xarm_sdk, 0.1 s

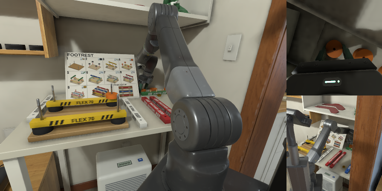R 572 -479 16, 30 -3 -95, -9 -100 0, 51. Base. Camera 12 324 286, 54 -79 -30, -82 -58 4
arm.set_servo_cartesian([572.4, -479.0, 16.1, -179.9, -17.7, -5.1])
arm.set_gripper_position(391)
base.move(0.0, 0.0, 0.0)

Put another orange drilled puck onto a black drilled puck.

arm.set_servo_cartesian([572.2, -478.7, 16.9, -179.9, -17.8, -5.1])
arm.set_gripper_position(317)
base.move(0.0, 0.2, 0.0)
